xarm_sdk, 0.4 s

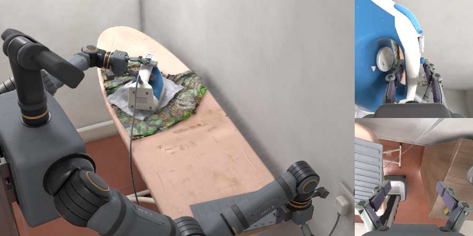R 599 -326 68, 0 0 -100, 0 -100 0, 106. L 595 494 120, 76 -64 -14, 11 -8 99, 46. Camera -171 -1077 1342, 37 67 -64, 87 -49 0
right.set_servo_cartesian([598.5, -326.2, 68.1, 179.9, 0.1, 0.0])
right.set_gripper_position(850)
left.set_servo_cartesian([594.7, 494.0, 119.7, 97.9, 0.8, 50.0])
left.set_gripper_position(373)

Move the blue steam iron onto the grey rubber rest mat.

right.set_servo_cartesian([598.6, -326.2, 68.2, 179.9, 0.1, 0.0])
left.set_servo_cartesian([554.4, 516.5, 124.1, 97.9, 0.8, 50.0])
